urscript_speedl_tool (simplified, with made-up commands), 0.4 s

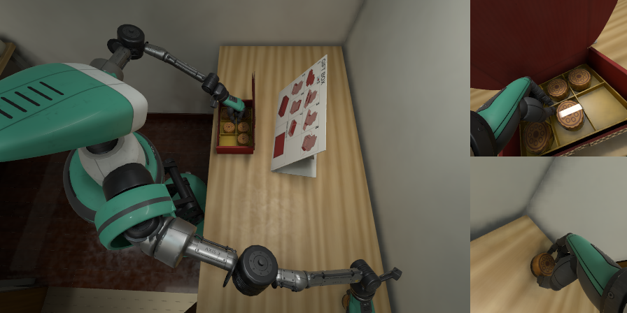R 369 949 -137, -3 100 -1, 20 0 -98, 34, tips 15 11 124, 15 77 125, 7 43 71, -10 40 63, -21 39 56. L -24 951 592, -3 96 -26, -100 -3 1, 0, tips 15 -39 125, 16 -54 126, 6 -44 74, -9 -40 66, -22 -39 59. Base. Camera 1758, -3 92 40, 100 3 0

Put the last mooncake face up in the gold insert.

right: speedl(in_tool([-0.002, -0.002, -0.035, 0.00, 0.00, -0.01]), a=5)
right: rq_move(203)
right: set_thumb([0.000, 0.000, 0.000])
right: set_index([0.000, 0.000, 0.000])
right: set_middle([0.000, 0.000, -0.010])
right: set_ring([0.000, 0.001, -0.007])
right: set_little([0.000, 0.001, -0.007])
left: speedl(in_tool([0.003, 0.000, 0.001, 0.00, 0.00, 0.00]), a=5)
left: rq_move(255)
left: set_thumb([0.003, -0.022, -0.009])
left: set_index([0.004, 0.023, -0.010])
left: set_middle([0.000, -0.001, -0.012])
left: set_ring([-0.001, 0.000, -0.010])
left: set_little([0.002, -0.002, -0.010])
set_base([0.000, 0.000, 0.000])
